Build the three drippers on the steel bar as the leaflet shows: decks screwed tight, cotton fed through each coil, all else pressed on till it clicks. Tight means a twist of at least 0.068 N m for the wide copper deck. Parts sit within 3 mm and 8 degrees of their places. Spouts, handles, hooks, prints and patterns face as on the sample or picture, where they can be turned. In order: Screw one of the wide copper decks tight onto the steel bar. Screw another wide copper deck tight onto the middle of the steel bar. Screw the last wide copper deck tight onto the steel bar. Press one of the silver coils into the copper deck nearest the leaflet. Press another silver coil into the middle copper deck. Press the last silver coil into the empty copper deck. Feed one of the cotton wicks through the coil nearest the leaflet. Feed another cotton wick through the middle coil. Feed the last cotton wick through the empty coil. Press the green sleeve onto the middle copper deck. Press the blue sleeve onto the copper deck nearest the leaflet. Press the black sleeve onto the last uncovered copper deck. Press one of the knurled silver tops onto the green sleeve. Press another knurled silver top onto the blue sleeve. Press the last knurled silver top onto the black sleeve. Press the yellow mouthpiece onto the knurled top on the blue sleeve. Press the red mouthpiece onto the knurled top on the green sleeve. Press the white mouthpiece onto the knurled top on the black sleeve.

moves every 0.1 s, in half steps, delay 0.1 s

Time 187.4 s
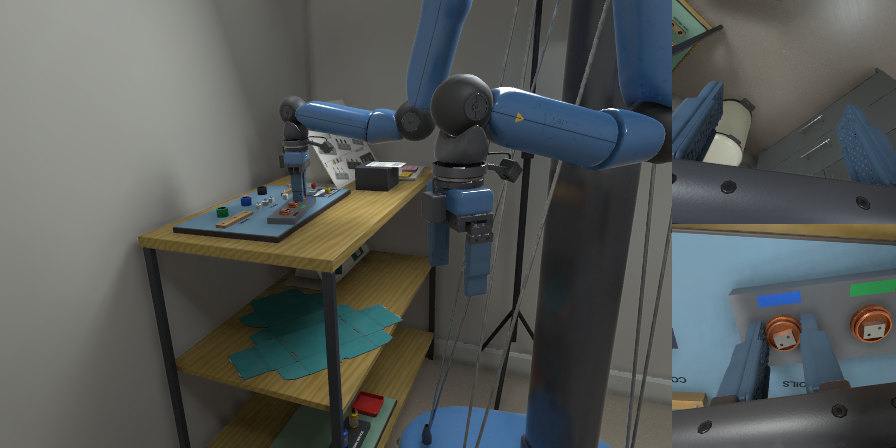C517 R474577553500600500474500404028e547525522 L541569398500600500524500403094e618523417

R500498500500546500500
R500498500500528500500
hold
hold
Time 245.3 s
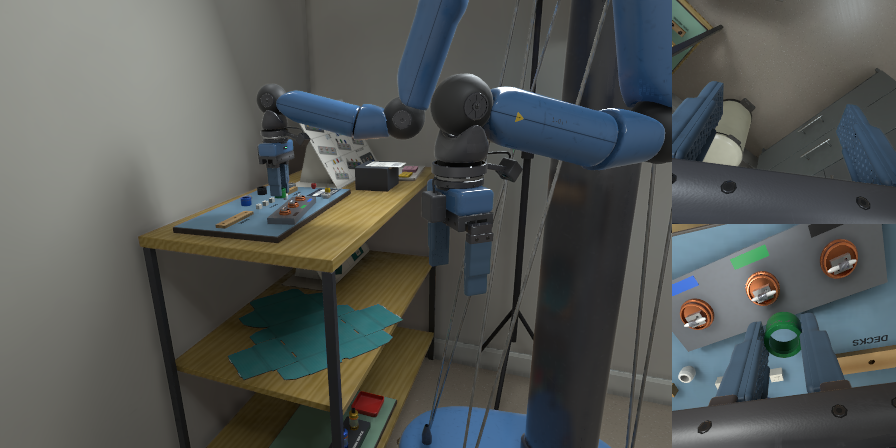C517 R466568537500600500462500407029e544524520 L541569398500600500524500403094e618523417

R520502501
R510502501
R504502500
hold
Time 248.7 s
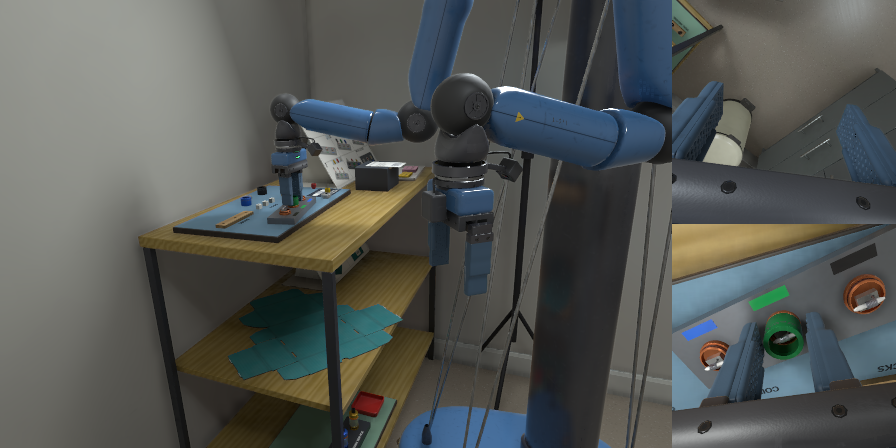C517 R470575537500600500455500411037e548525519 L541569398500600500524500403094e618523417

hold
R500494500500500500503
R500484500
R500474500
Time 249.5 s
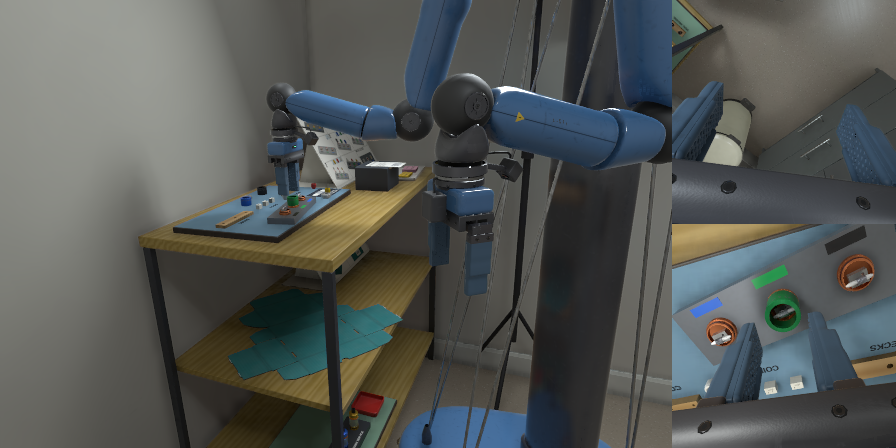C517 R466568540500600500456500410040e542524521 L541569398500600500524500403094e618523417

R429506552500494500500
R425508554500494500500
R425508554500496500500
R429508550500496500500
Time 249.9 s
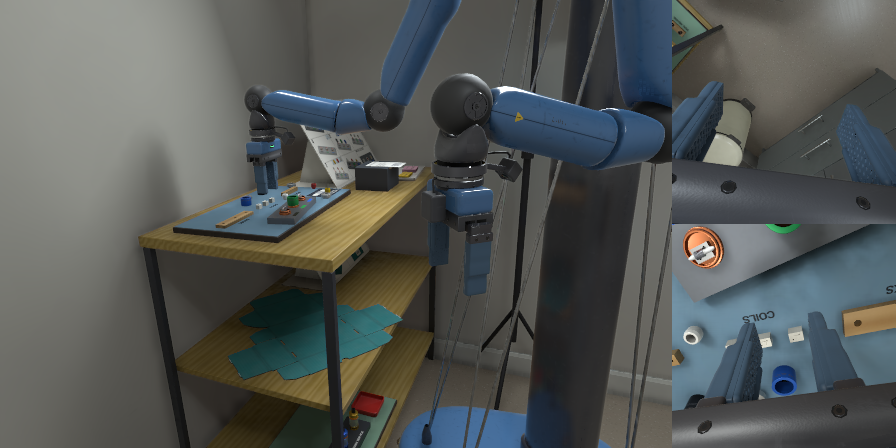C517 R449570552500600500460500409040e525516528 L541569398500600500524500403094e618523417

R435508547500496502500
R448508537500496502500
R460508528
R475508519
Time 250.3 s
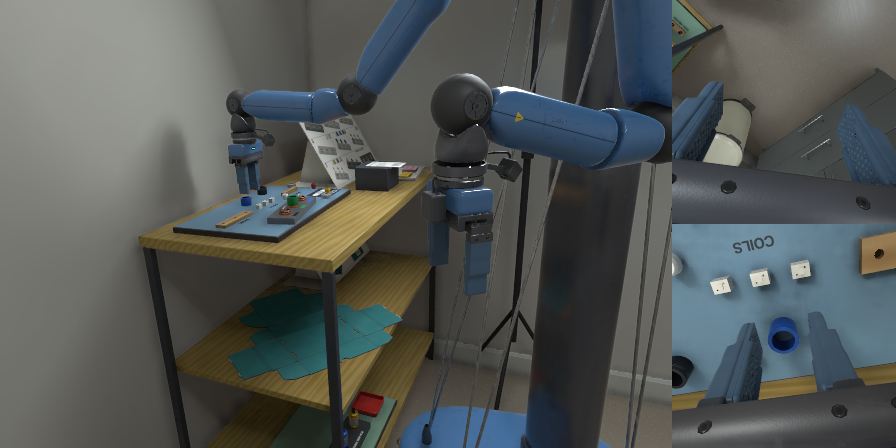C517 R437572560500600499462500408040e512507534 L541569398500600500524500403094e618523417

R487506509
R494502504
R498502502502498500500
hold
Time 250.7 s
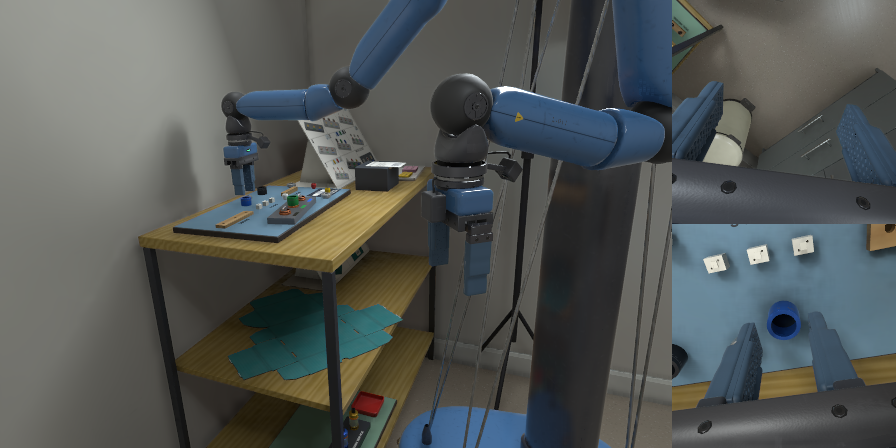C517 R435573562500600500462500407040e510505535 L541569398500600500524500403094e618523417

hold
hold
R500508500
R500516500
R500522500
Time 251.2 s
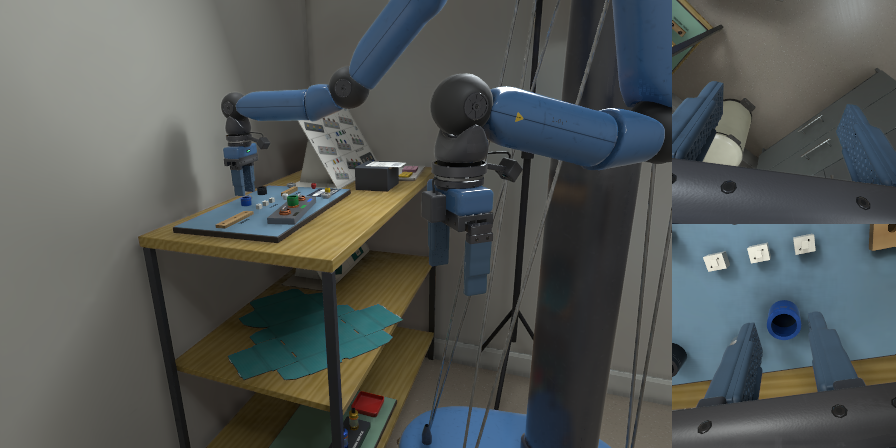C517 R435574562500600500463500407040e510505535 L541569398500600500524500403094e618523417

R500524500
R500520500
R500512500
hold
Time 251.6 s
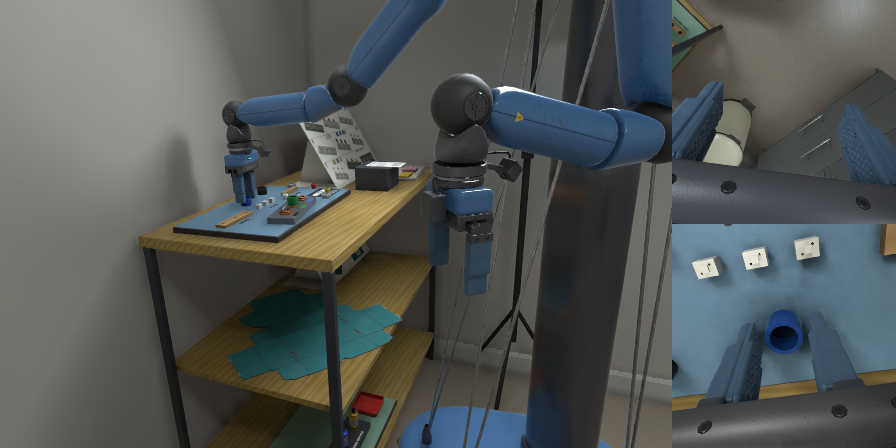C517 R435579562500600500463500407040e509504535 L541569398500600500524500403094e618523417

R500502500
R500502500500500500460
hold
hold
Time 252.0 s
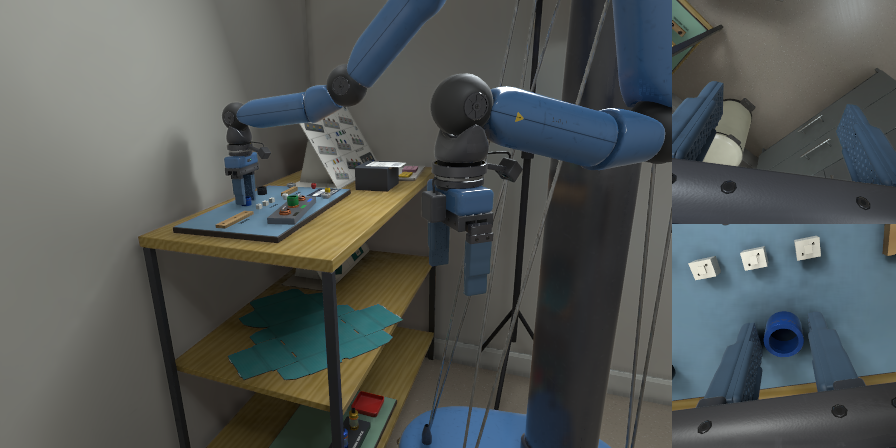C517 R435579562500600500463500407039e508504535 L541569398500600500524500403094e618523417

hold
hold
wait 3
R500492500
R506484498
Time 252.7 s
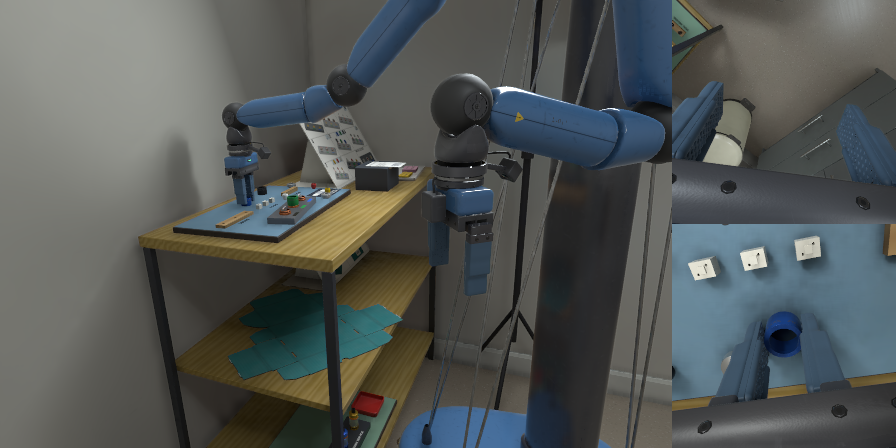C517 R435579562500600500463500407029e509504535 L541569398500600500524500403094e618523417

R530476494
R559470487
R583470480
R599474477
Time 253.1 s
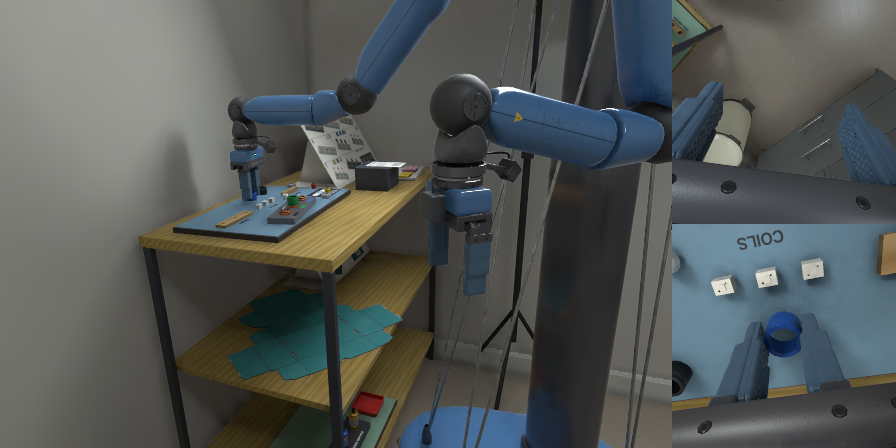C517 R443574560500600500463500407029e521514531 L541569398500600500524500403094e618523417

R603480477
R599482477
R583486480
R567492485
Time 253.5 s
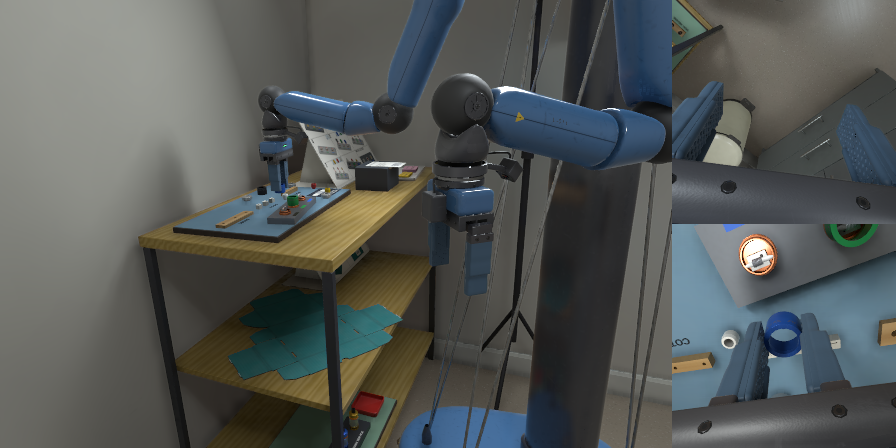C517 R465569555499600501463500407029e540523525 L541569398500600500524500403094e618523417

R545498490
R524502493
R512502497
hold
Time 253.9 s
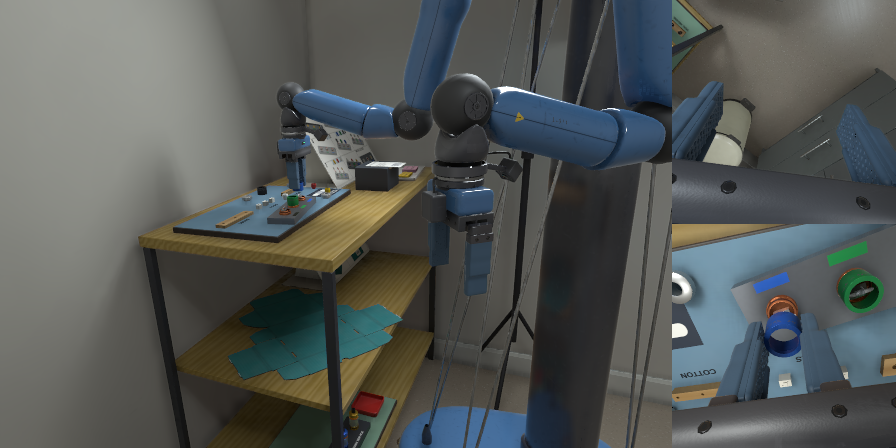C517 R474569553500600500463500407029e546524523 L541569398500600500524500403094e618523417

R502500500
hold
hold
R500514500
R500526500
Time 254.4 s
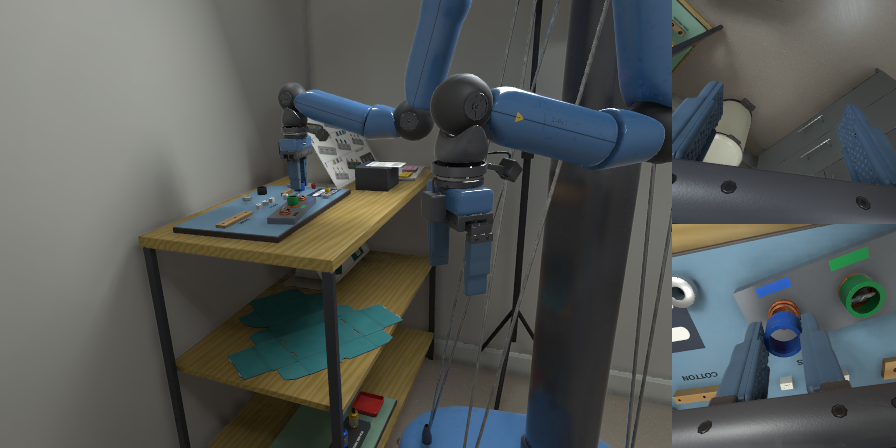C517 R474569553500600500463500407029e546525523 L541569398500600500524500403094e618523417

R500520500
R500510500
R500508500
R502508500
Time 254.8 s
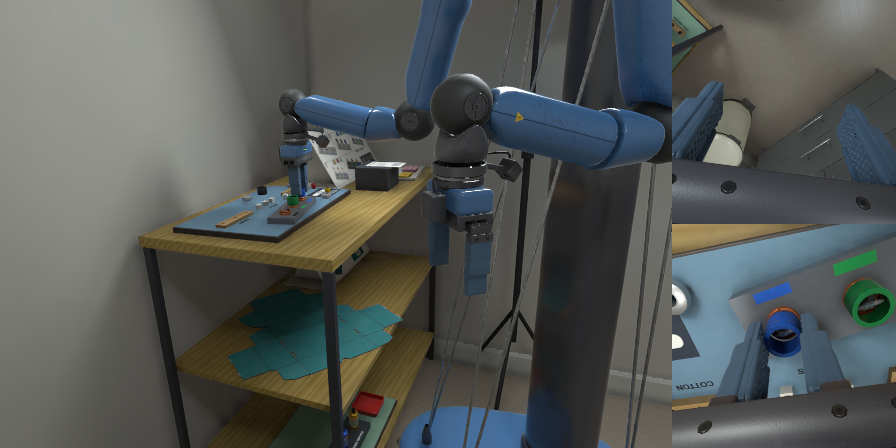C517 R474573553500600500463500407029e547525523 L541569398500600500524500403094e618523417

R500506500
R500502500
hold
hold
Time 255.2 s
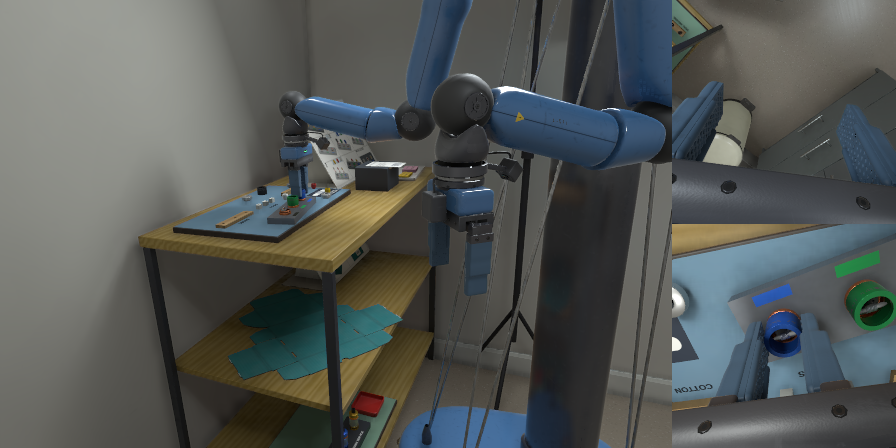C517 R474574553500600500463500407029e547525522 L541569398500600500524500403094e618523417

R500510500498502500500
R502516498498504500500
R502522498500506500500
R502528498500506500500
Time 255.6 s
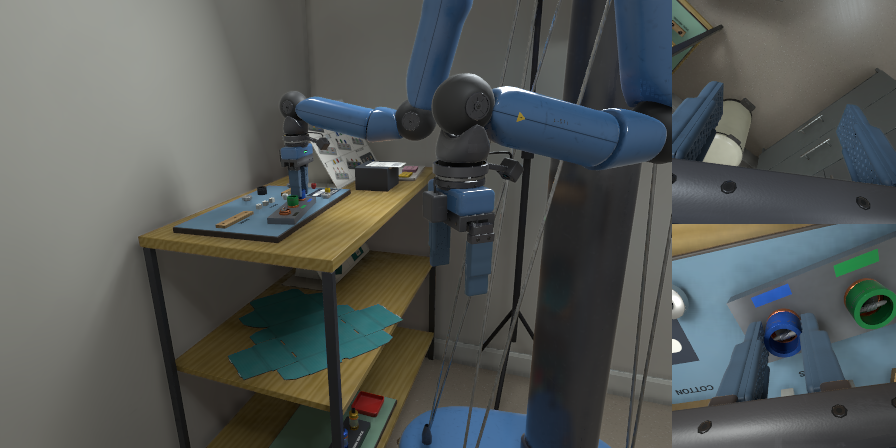C517 R474574553499600500460500408029e547525522 L542569398500600500524500403094e618523417

R502530498
R502534498498504498500
hold
hold
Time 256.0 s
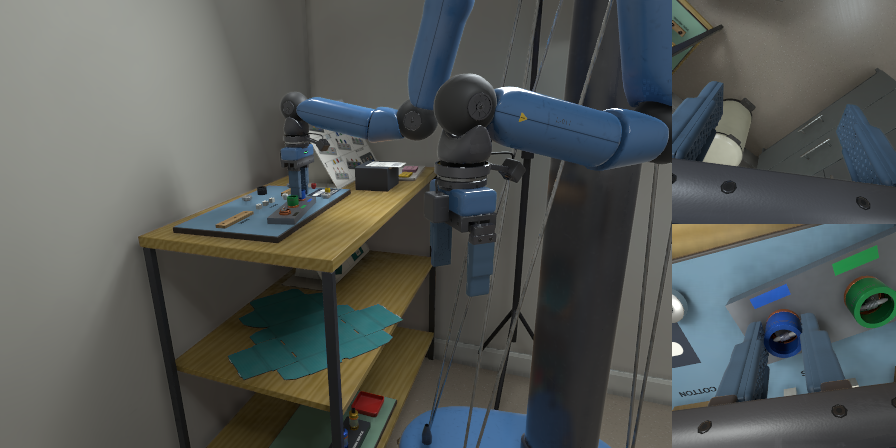C517 R474575553498600501458500409029e547525522 L542569397500600500524500403094e618523417

hold
R502518498498502498500
R502506500498506498510
R500504500498506496508
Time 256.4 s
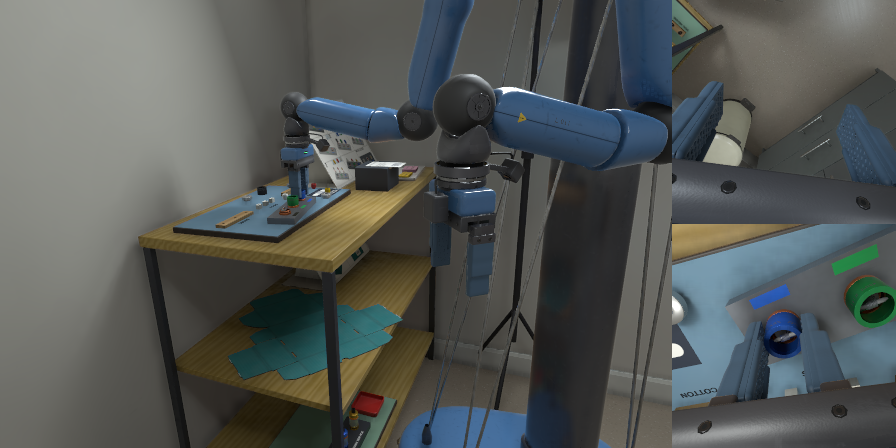C517 R474575553499600501456500410029e548525522 L541569398500600500524500403094e618523417

hold
R500502500
R500500500
hold
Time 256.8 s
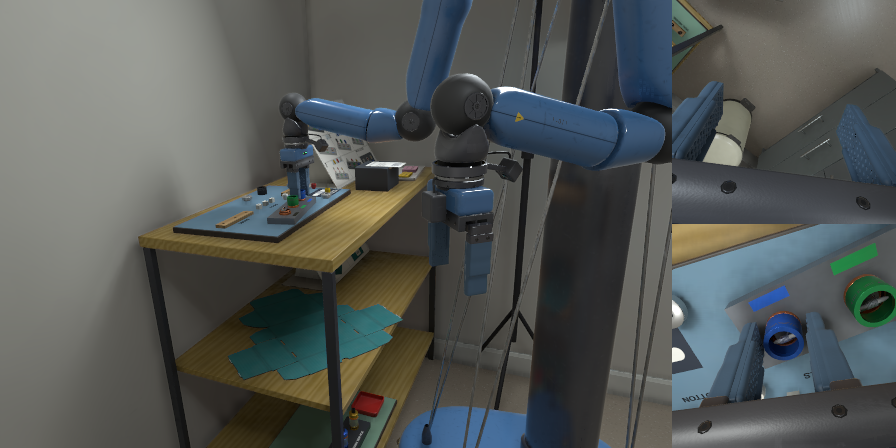C517 R474575553500600500455500411037e547525522 L541568398500600500524500403094e618523417

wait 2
R500492500500500500503
R500484500
R500476500
R498470504
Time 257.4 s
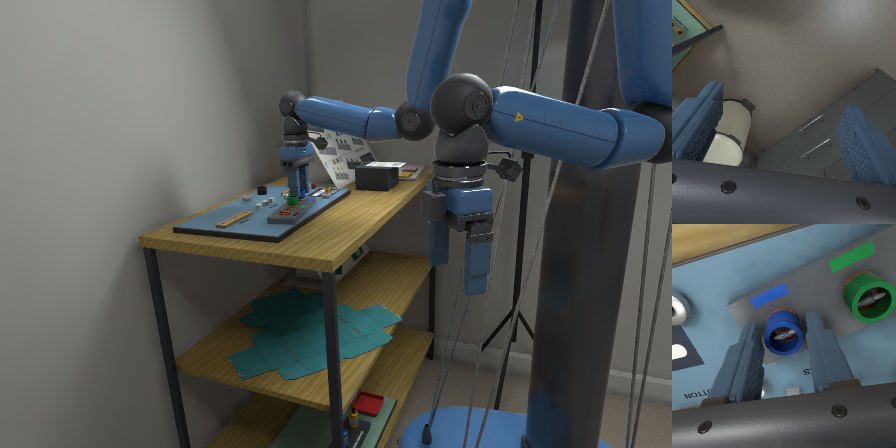C517 R474573553500600500455500411037e547525523 L541569398500600500524500403094e618523417

R481472525500498502500
R461482550502498504500
R444496569502496506500
R436506579504494506500
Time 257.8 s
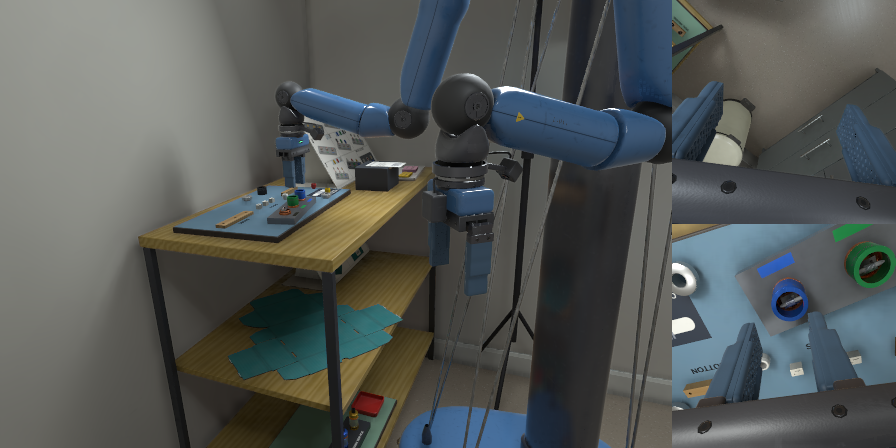C517 R468568561498600501456500410040e539522528 L541569398500600500524500403094e618523417

R434508583504496506500
R434508583504496508500
R438508579504494508500
R442508575504494506500
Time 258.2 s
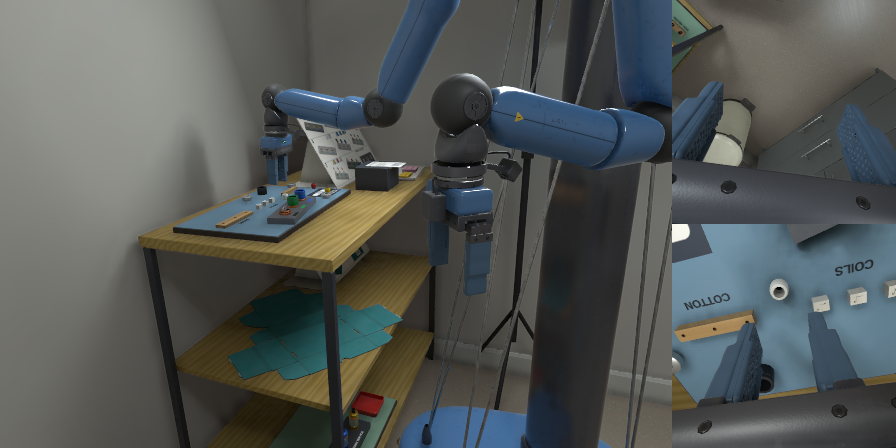C517 R453570578493600502460499409040e525514539 L541569398500600500524500403094e618523417

R449508565504496506500
R459508550
R474508533
R487506517502500502500
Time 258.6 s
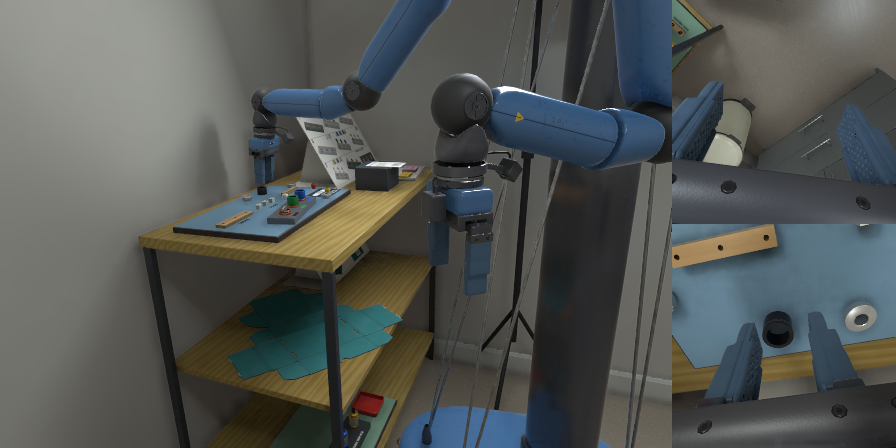C517 R443572591490599503462499408040e515505547 L541569398500600500524500403094e618523417

R494504506
R498500502
hold
R500500500
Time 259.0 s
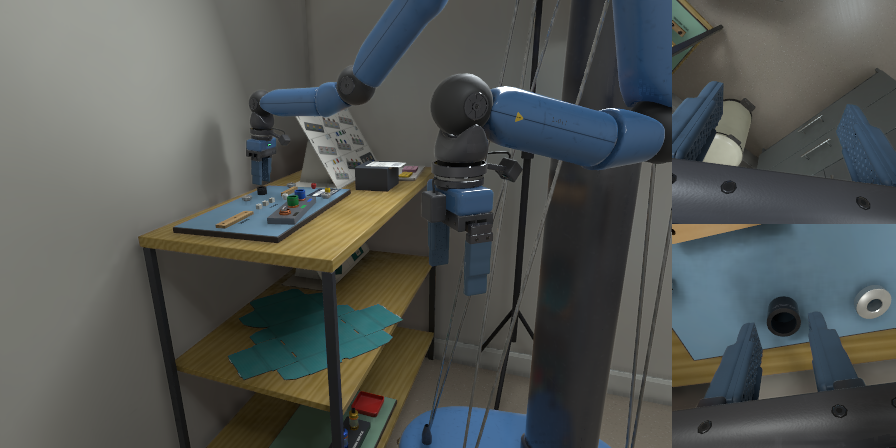C517 R441572593489599504462500408040e515504547 L541569398500600500524500403094e618523417

hold
hold
R500508500
R500518500
R500524498
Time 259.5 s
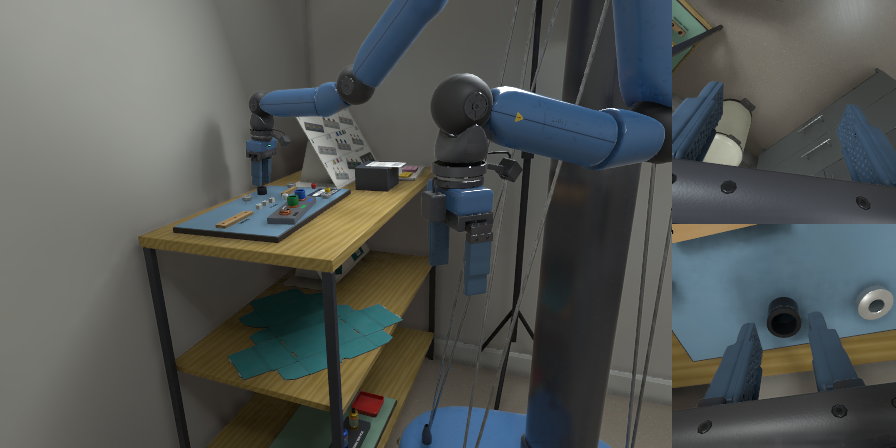C517 R441574593489599504462500408040e515504548 L541569398500600500524500403094e618523417

R500526500
R500520500
R500512500
hold
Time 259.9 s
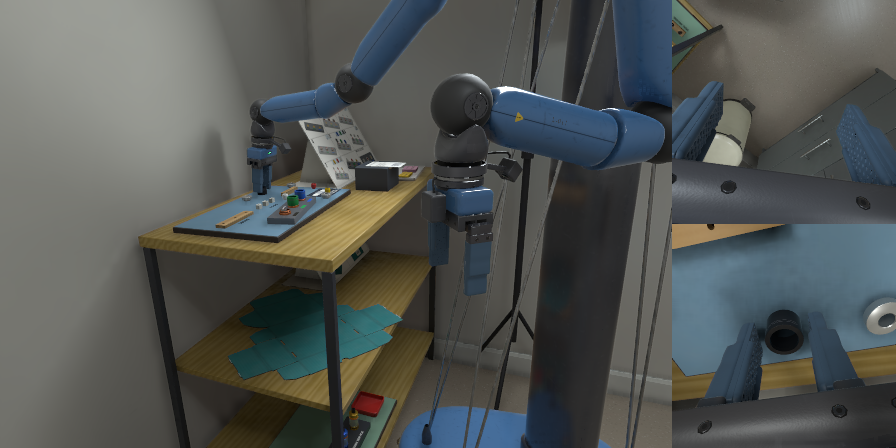C517 R441579593489599504462500408040e513503548 L541569398500600500524500403094e618523417

R500502500
R500500500500498500460
hold
hold
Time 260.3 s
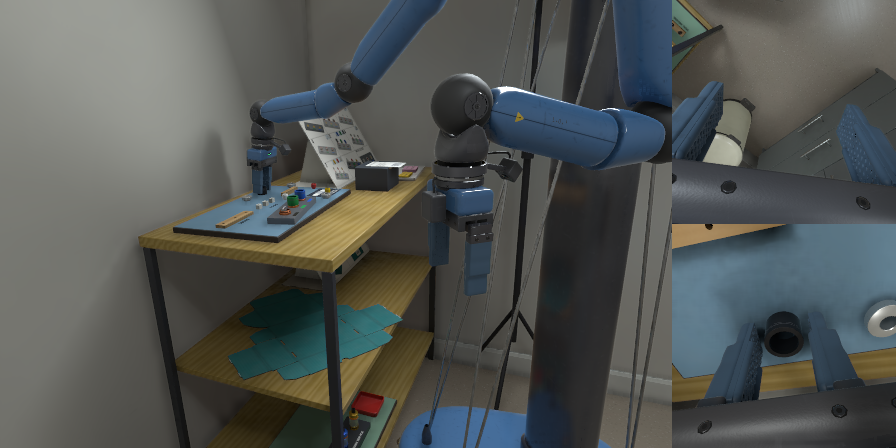C517 R441579593489599504463500407036e513502548 L541569398500600500524500403094e618523417

hold
hold
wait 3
R502494500
R502486496
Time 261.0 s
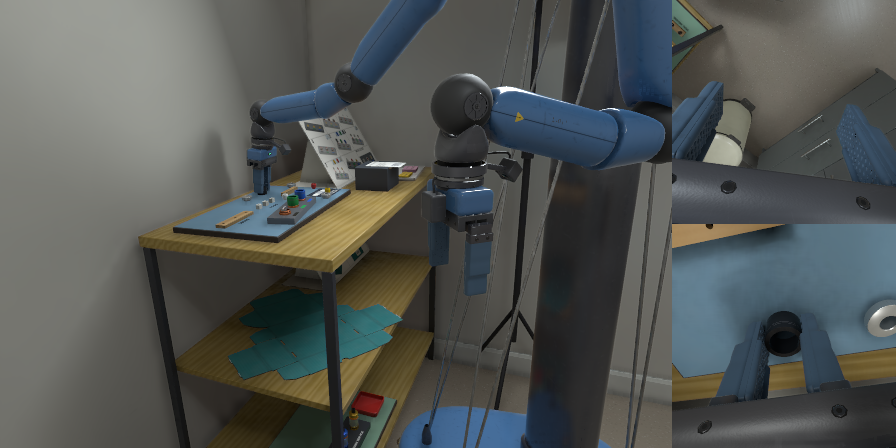C517 R441579593489599504463500407029e514503548 L541569398500600500524500403094e618523417

R507474476
R517470451
R526476429
R531482413
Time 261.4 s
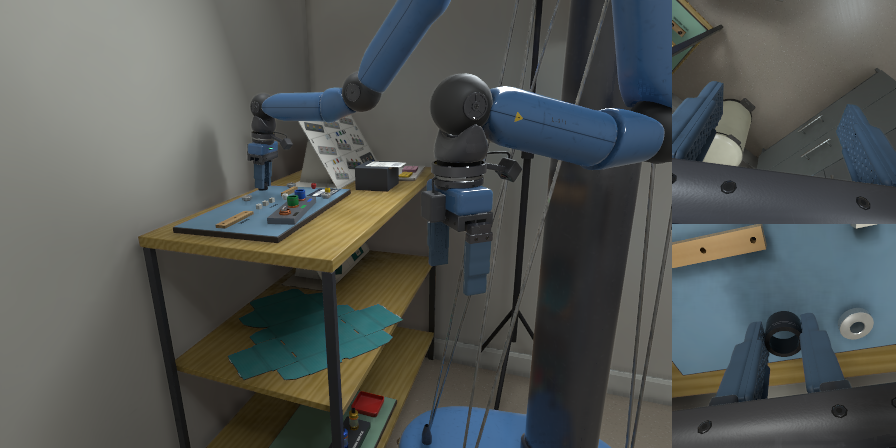C517 R445573583489599504463500407029e521511541 L541569398500600500524500403094e618523417

R533486408
R533488408500500500500
R531490405
R531490405
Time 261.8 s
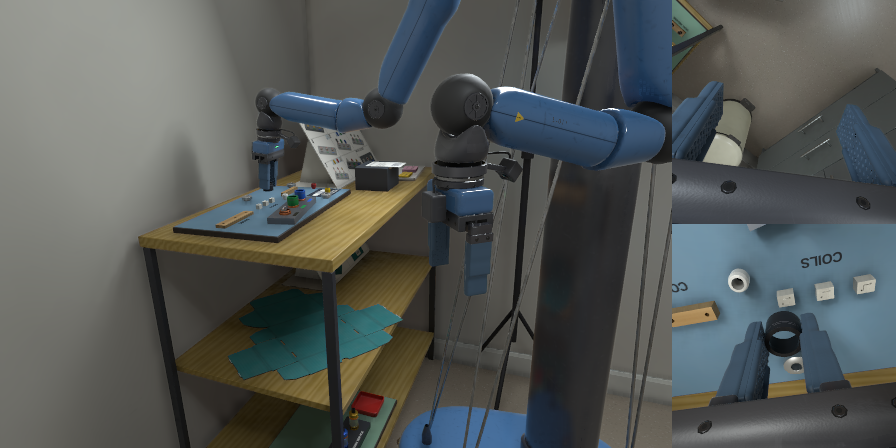C517 R452570563488599505463500407029e532519529 L541569398500600500524500403094e618523417

R533488408
R533488406
R533488406
R531488407
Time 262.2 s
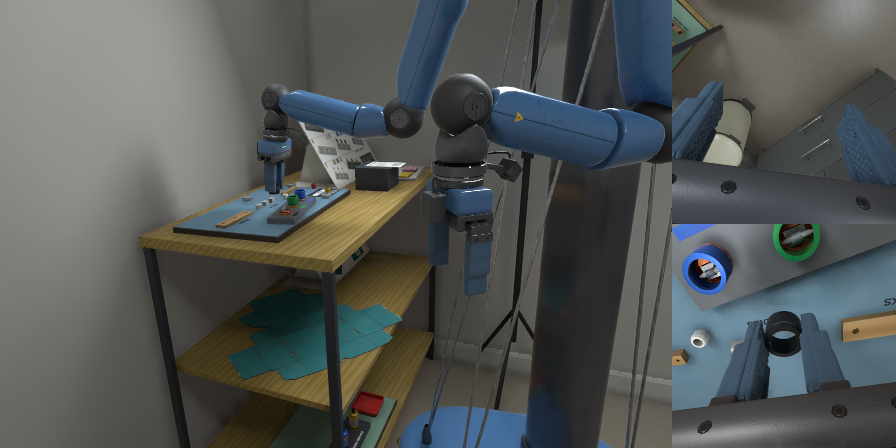C517 R459568542488599505463500407029e543524521 L541569398500600500524500403094e618523417

R529490413
R528494419
R524500433
R519506449
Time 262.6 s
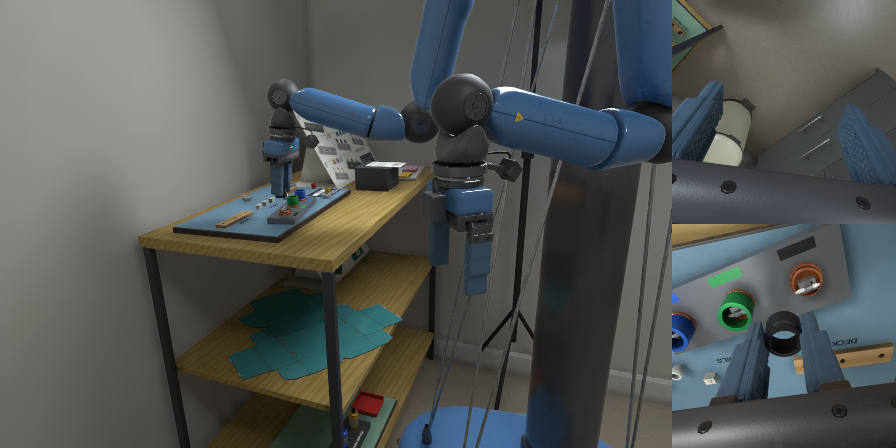C517 R466566525488599505463500407029e550526516 L541569398500600500524500403094e618523417

R510510468
R505512486
R500508496
hold
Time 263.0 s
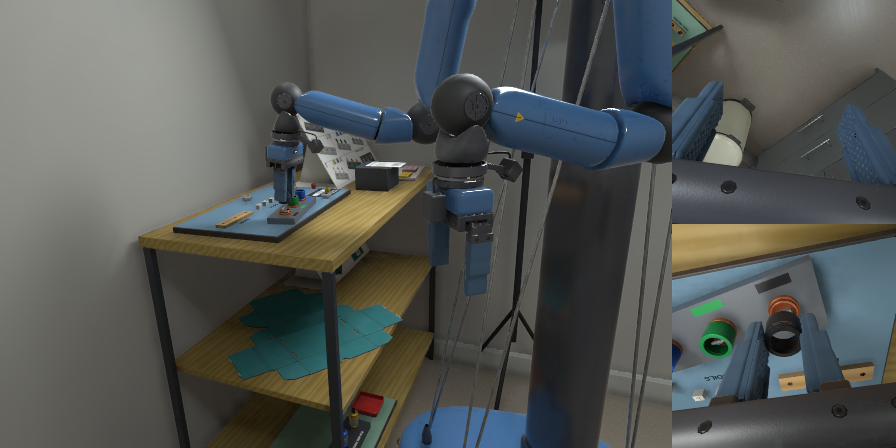C517 R467568521489599504463500407029e552526515 L541569398500600500524500403094e618523417

R500500500
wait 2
R500514500
R500526500
R500520500
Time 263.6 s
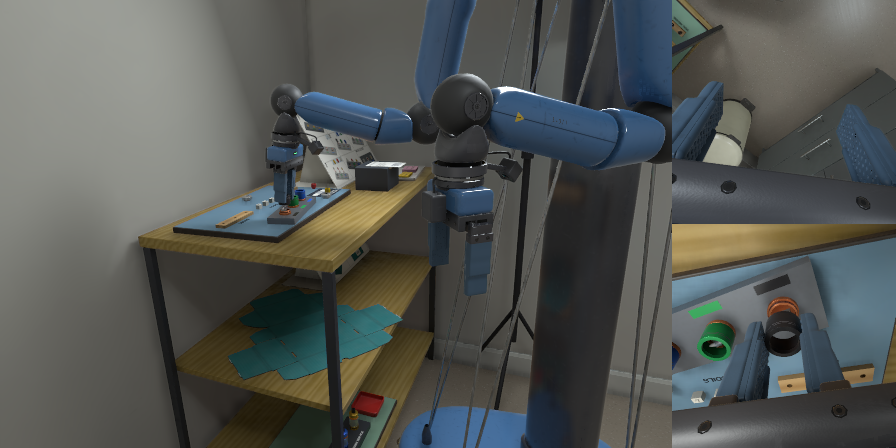C517 R467571521489599504463500407029e553526515 L541569398500600500524500403094e618523417

R500510500
R500508500
R500508500
R500506500
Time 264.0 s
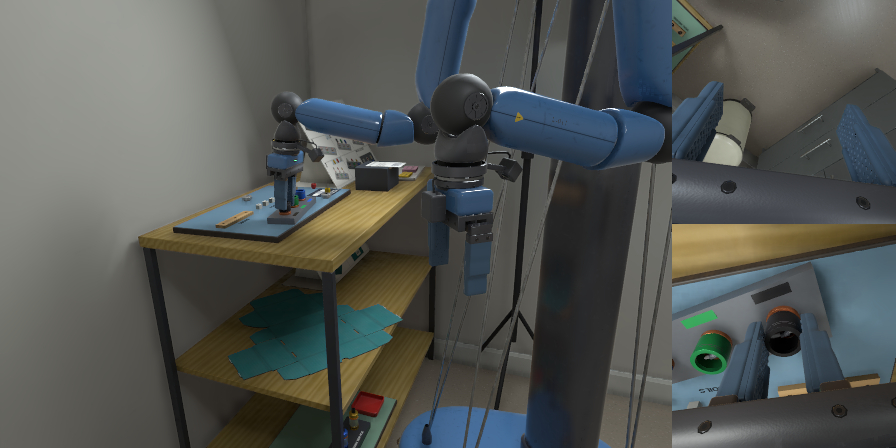C517 R467574521489599504463500407029e553526515 L541569398500600500524500403094e618523417

hold
hold
R500502500500500500510
R500502500500500500508
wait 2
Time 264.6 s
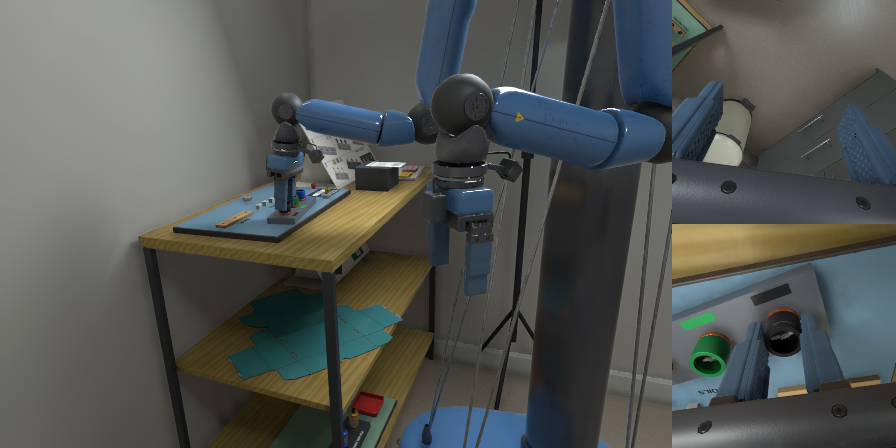C517 R467574521488599504463500407029e553526515 L541569398500600500524500403094e618523417

hold
hold
R500494500498500496500
R502482500495500488500
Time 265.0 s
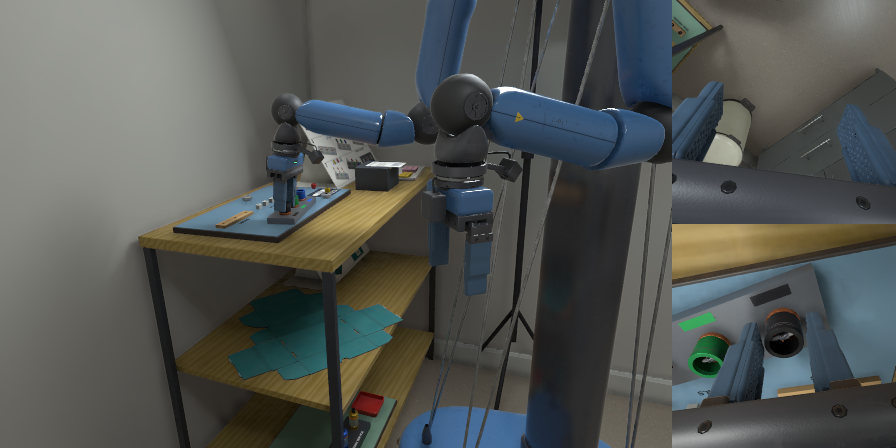C517 R467574521490599504463500407037e552526515 L541569398500600500524500403094e618523417

R502476500495500486500
R500480500495500488500
R500486500496500492500
R500492500498500494500
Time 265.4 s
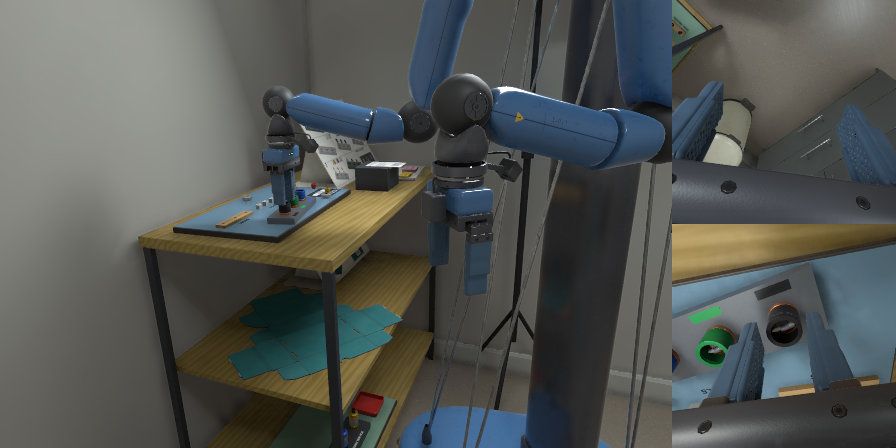C517 R467570521499600500463500407037e547525516 L541569398500600500524500403094e618523417

hold
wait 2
R500500500500500500477
hold
hold
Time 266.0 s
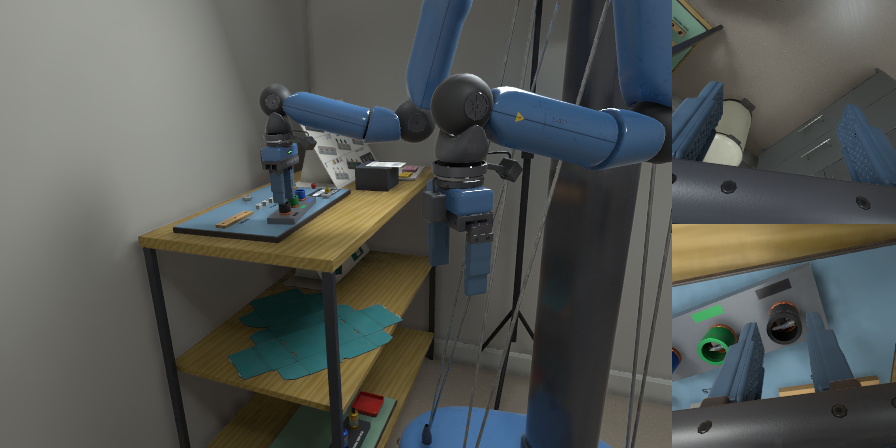C517 R467569521500600500463500407037e546525516 L541569398500600500524500403094e618523417

R500500500
hold
hold
R500502500
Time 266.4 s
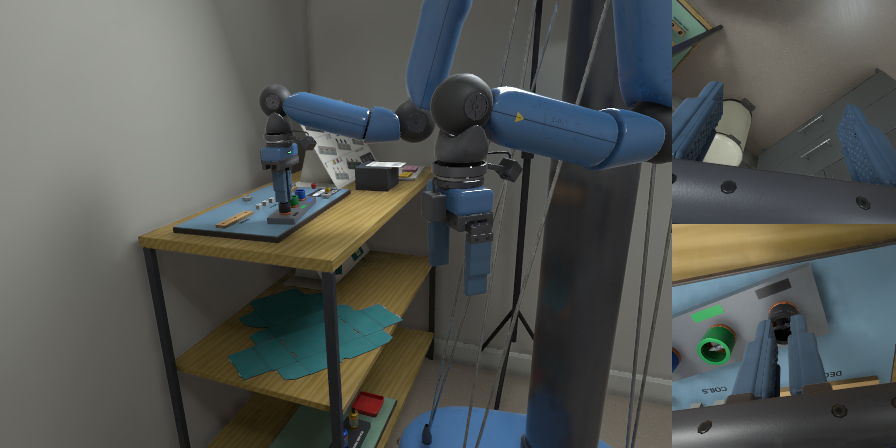C517 R467569521500600500463500407014e546525516 L541569398500600500524500403094e618523417

R500506500
R502512500
R502520500
R502524500
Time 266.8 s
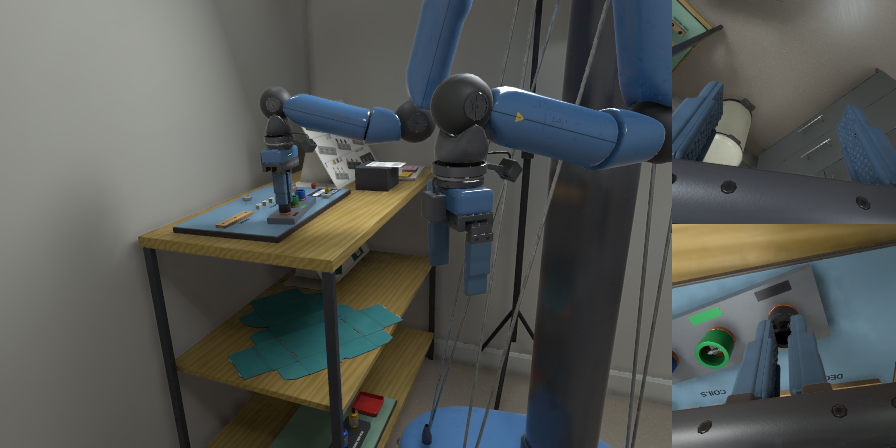C517 R467571520500600500463500407014e546525516 L541569398500600500524500403094e618523417

R502532500
R502538500
R502542500
R504544500
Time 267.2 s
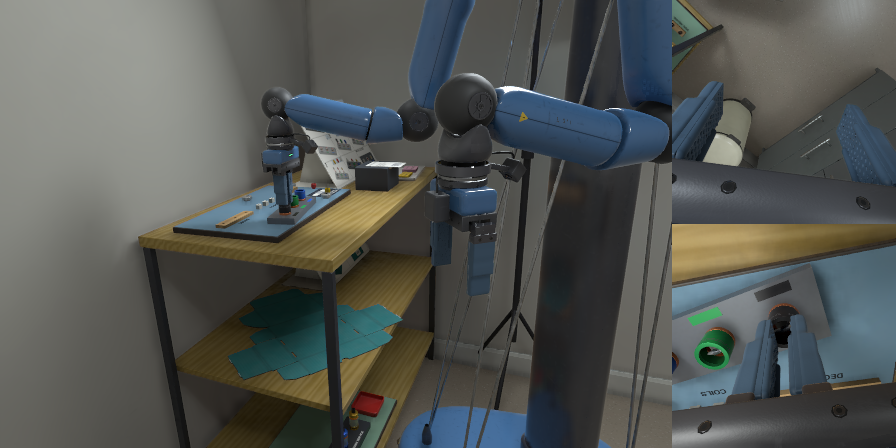C517 R467571521499600501463500407014e546525516 L542569398500600500524500403094e618523417

hold
hold
R502526500
R500508500
R500494500
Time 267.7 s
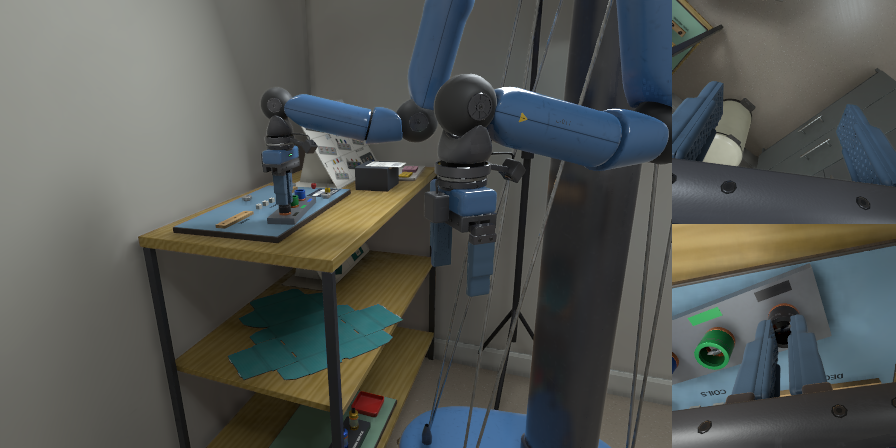C517 R467571521500600500463500407014e546525516 L541569398500600500524500403094e618523417

R500482500
R502480498
R504488498
hold
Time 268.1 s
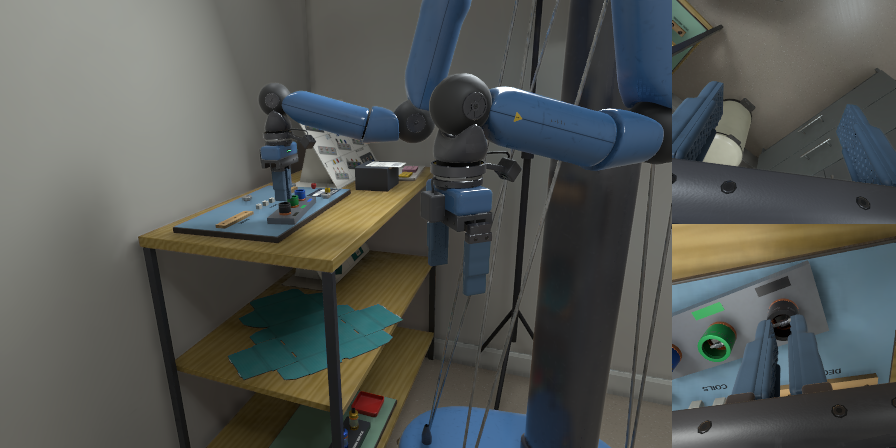C517 R467568520500600500463500407014e545525516 L541569398500600500524500403094e618523417

hold
hold
hold
hold
